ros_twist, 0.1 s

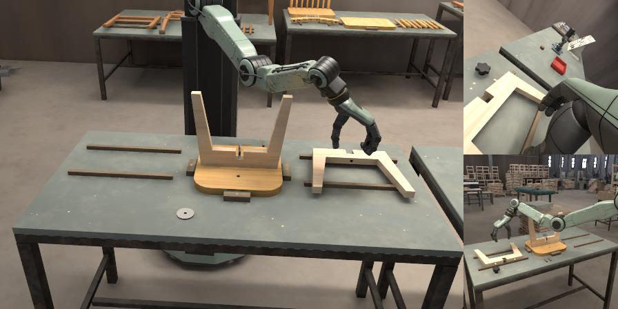R 617 539 133, 3 -3 -100, -3 100 -3, 73, tips 19 10 149, 27 102 150, 6 102 150, -16 103 146. Base. Camera 1842 265 753, -87 -7 -49, -9 100 2

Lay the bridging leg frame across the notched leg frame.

twist: {linear: {x: -0.023, y: -0.004, z: -0.031}, angular: {x: -0.22, y: 0.09, z: 0.38}}
gripper: {position: 0.073}
thumb: {thumb_x: 0.000, thumb_y: 0.000, thumb_z: 0.000}
index: {index_x: 0.000, index_y: 0.000, index_z: 0.000}
middle: {middle_x: 0.000, middle_y: 0.000, middle_z: 0.000}
ring: {ring_x: 0.000, ring_y: 0.000, ring_z: 0.000}
cmd_vel: {linear: {x: 0.000, y: 0.000}, angular: {z: 0.00}}
